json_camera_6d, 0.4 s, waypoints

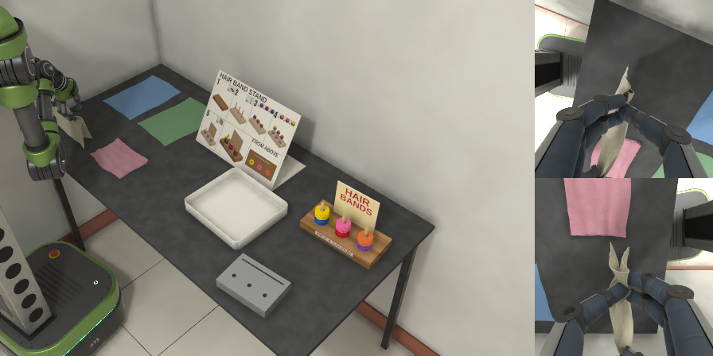R -727 -235 2102, 1 72 69, -63 54 -56, 0, tips 0 -3 141, 12 9 145, -12 8 145. L -821 -295 2167, 1 72 69, 49 -60 63, 0, tips 0 3 142, 12 -7 145, -12 -6 145. Base. Camera 2214, 0 -73 -69
{"right": {"position": [-0.727, -0.235, 2.102], "rotation": [0.778, 0.428, -0.459, -0.628, 0.541, -0.559], "gripper": 0.000, "thumb": [0.000, -0.003, 0.141], "index": [0.012, 0.009, 0.145], "middle": [-0.012, 0.008, 0.145]}, "left": {"position": [-0.821, -0.295, 2.167], "rotation": [-0.870, -0.336, 0.362, 0.494, -0.603, 0.627], "gripper": 0.000, "thumb": [0.000, 0.003, 0.142], "index": [0.012, -0.007, 0.145], "middle": [-0.012, -0.006, 0.145]}, "base": [0.000, 0.000, 0.000]}

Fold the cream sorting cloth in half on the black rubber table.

{"right": {"position": [-0.729, -0.235, 2.097], "rotation": [0.781, 0.423, -0.460, -0.625, 0.539, -0.565], "gripper": 0.000, "thumb": [0.000, 0.008, 0.135], "index": [0.012, -0.003, 0.140], "middle": [-0.012, -0.004, 0.140]}, "left": {"position": [-0.823, -0.295, 2.162], "rotation": [-0.872, -0.334, 0.358, 0.490, -0.599, 0.634], "gripper": 0.000, "thumb": [0.000, -0.009, 0.135], "index": [0.012, 0.005, 0.140], "middle": [-0.012, 0.005, 0.139]}, "base": [0.000, 0.000, 0.000]}
